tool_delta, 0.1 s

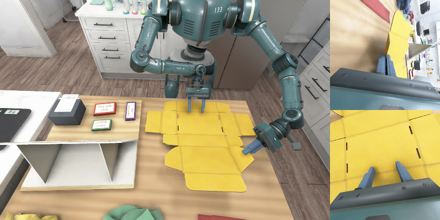R 176 642 527, -1 74 -67, -100 0 2, 59. L 328 569 259, -75 52 -41, -65 -69 32, 2. Base. Camera 660, 1 77 64, 100 -2 0

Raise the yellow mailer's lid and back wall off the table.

R491502508499497500501 L488528469481501528501 B500500500
